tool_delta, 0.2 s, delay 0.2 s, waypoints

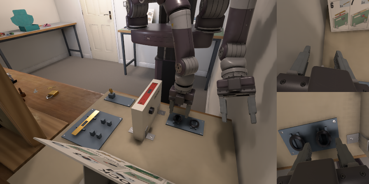R 169 437 472, 1 100 0, -89 1 45, 58. L 287 310 299, -10 65 -75, -82 38 44, 58. Base. Camera 491, -2 56 83, 100 3 0

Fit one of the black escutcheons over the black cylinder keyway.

R501501504500500500496 L500500500500500499500 B500500500
